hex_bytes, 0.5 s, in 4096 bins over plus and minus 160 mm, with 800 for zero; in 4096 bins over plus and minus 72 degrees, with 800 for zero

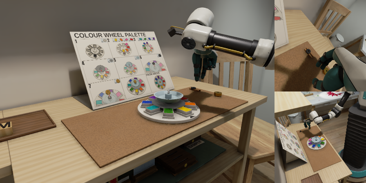R 240 163 734, 0 100 2, 55 -2 84, 30, tips 15 24 124, 24 69 125, 6 70 125, -10 40 66, -22 39 59. Base. Camera 256, 0 29 96, 100 1 0

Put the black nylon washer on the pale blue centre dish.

A0CBBB9B28127E3948ABB7FE7AF8167FC82680980381F80980080081880080080D800800800
